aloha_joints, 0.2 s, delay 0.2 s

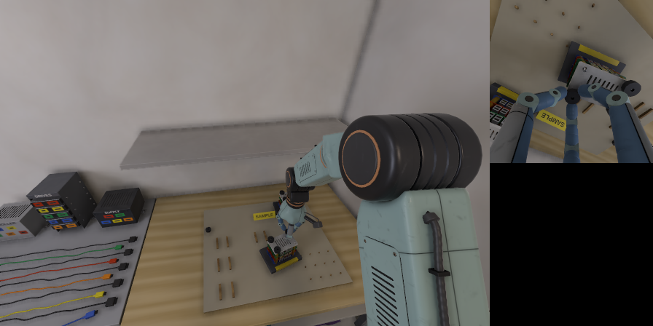R joints 5 27 108 1 40 -102, 473 -42 119, 1 0 -100, -11 99 0, 21, tips 0 -16 147, 18 9 147, -16 10 147. Torso joints 313. Base. Camera 56 195 734, 81 -14 -56, -17 -99 0
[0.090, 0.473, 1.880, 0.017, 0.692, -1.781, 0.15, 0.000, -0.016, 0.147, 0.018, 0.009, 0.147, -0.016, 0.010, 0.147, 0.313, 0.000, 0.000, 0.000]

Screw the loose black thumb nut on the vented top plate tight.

[0.086, 0.475, 1.880, 0.011, 0.692, -0.806, 0.03, 0.000, -0.011, 0.144, 0.008, 0.005, 0.143, -0.010, 0.005, 0.143, 0.313, 0.000, 0.000, 0.000]
